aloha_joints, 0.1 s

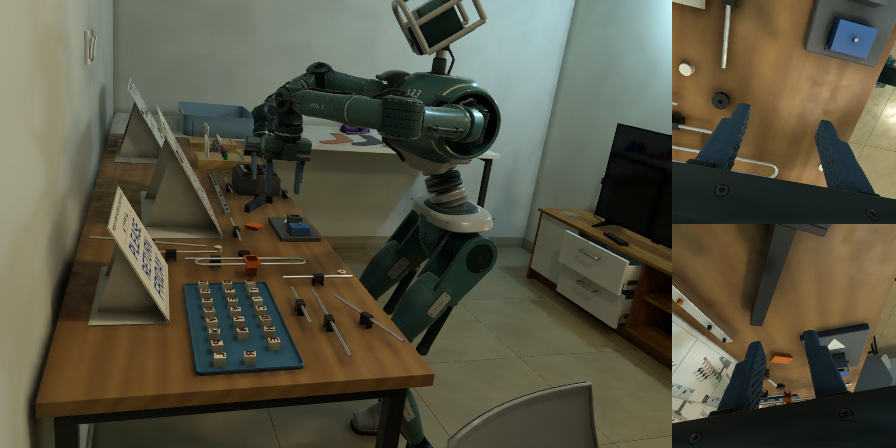R joints 103 60 -122 107 119 -44 120, 449 -197 92, 9 55 -83, -100 6 -7, 34. L joints 96 38 -95 100 94 -87 -29, 468 152 155, 0 -1 -100, -100 0 0, 59. Torso joints 353. Base. Camera 798 1496 509, -32 -90 -30, -95 30 11
[1.674, 0.670, -1.661, 1.738, 1.647, -1.523, -0.512, 0.53, 1.805, 1.054, -2.137, 1.859, 2.076, -0.765, 2.099, 0.31, 0.353, 0.000, 0.000, 0.000]

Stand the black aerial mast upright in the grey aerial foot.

[1.674, 0.670, -1.661, 1.738, 1.647, -1.523, -0.513, 0.53, 1.784, 1.086, -2.156, 1.899, 2.035, -0.625, 2.239, 0.31, 0.353, 0.000, 0.000, 0.000]
